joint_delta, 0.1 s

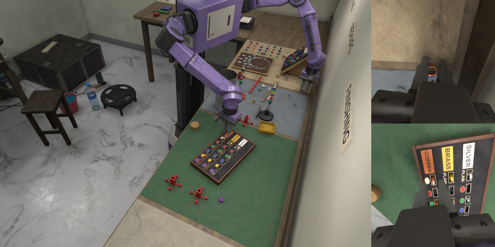R joints 113 46 37 91 -53 -63 -52, 529 -313 85, 0 2 -100, 98 18 1, 20. L joints 110 27 15 79 -29 -44 131, 546 342 20, 0 0 -100, 96 28 0, 20. Torso joints 803. Base. Camera 1039 -968 930, -56 44 -70, 63 78 -1

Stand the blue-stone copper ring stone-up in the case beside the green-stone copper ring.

R482519555530522512371500 L559514500543498472516480
